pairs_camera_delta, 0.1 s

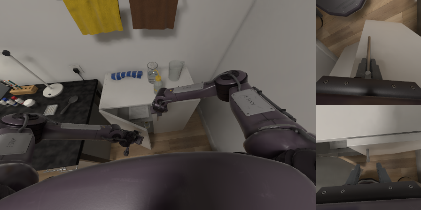R 3 51 799, -4 22 97, 99 -11 7, 41. L -136 228 755, 13 24 96, -92 -33 21, 12. Base. Camera 1039, 0 -54 -84

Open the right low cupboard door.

R: position x=-1 y=+6 z=+23 rotation rx=-0.2 ry=-0.2 rz=+0.2 grip=-3 | L: position x=+0 y=+0 z=+1 rotation rx=+0.1 ry=+0.0 rz=+0.0 grip=-5 | base forward=+0 left=+0 turn_left=+0.0
